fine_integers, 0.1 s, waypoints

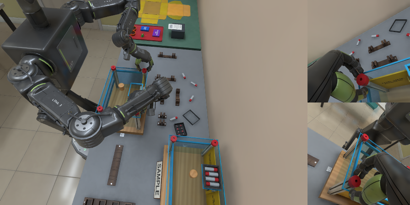R 418 -183 214, -1 1 -100, -99 12 1, 32, tips 15 23 125, 24 70 125, 6 70 125, -10 40 66, -21 39 60. L 418 95 213, 0 -1 -100, -97 -24 0, 30, tips 14 -23 124, 23 -69 125, 6 -67 125, -10 -43 56, -22 -42 51. Base. Camera 519 -572 892, -3 55 -83, 100 10 3
41810,-18254,21383,20797,-23538,-134,3170,1508,2304,12479,2375,6989,12509,647,6957,12481,-1004,4037,6582,-2125,3875,5969,41827,9467,21301,24695,-19249,121,3023,1445,-2307,12393,2271,-6943,12543,600,-6716,12467,-1020,-4292,5617,-2183,-4162,5130,0,0,0

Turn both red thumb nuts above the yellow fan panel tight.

41799,-18318,21370,21198,-23193,-143,3244,1520,2260,12440,2372,6984,12511,648,6951,12484,-1011,4008,6514,-2083,3892,5853,41800,9409,21359,27598,-14845,-45,3169,1443,-2295,12390,2283,-6957,12545,599,-7006,12555,-1018,-4030,6083,-2135,-4002,5439,-2,-8,-2
